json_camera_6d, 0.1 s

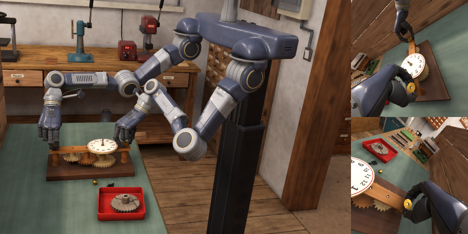R -446 101 1395, -9 92 38, 14 39 -91, 23, tips 15 27 124, 23 65 125, 6 65 125, -10 41 66, -21 39 59. L -197 97 1463, -9 92 38, 82 -14 55, 23, tips 16 -26 124, 24 -64 126, 6 -63 125, -10 -40 65, -21 -39 59. Base. Camera 777, 9 -92 -38
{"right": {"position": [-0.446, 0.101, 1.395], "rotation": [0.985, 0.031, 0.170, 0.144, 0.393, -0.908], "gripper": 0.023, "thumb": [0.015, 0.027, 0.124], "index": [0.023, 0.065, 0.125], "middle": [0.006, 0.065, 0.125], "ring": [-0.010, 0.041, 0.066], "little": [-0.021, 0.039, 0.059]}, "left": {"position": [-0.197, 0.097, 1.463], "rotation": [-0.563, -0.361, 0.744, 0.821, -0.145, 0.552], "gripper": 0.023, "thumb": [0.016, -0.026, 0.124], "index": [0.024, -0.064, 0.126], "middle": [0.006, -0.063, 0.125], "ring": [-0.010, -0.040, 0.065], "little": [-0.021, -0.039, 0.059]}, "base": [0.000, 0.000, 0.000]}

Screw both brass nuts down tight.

{"right": {"position": [-0.443, 0.100, 1.395], "rotation": [0.970, 0.169, -0.176, -0.227, 0.356, -0.906], "gripper": 0.007, "thumb": [0.016, 0.035, 0.122], "index": [0.023, 0.061, 0.124], "middle": [0.006, 0.062, 0.123], "ring": [-0.010, 0.041, 0.063], "little": [-0.020, 0.039, 0.056]}, "left": {"position": [-0.196, 0.097, 1.463], "rotation": [-0.223, -0.388, 0.894, 0.971, -0.004, 0.240], "gripper": 0.007, "thumb": [0.016, -0.035, 0.122], "index": [0.023, -0.058, 0.124], "middle": [0.006, -0.058, 0.123], "ring": [-0.010, -0.040, 0.063], "little": [-0.020, -0.039, 0.056]}, "base": [0.000, 0.000, 0.000]}
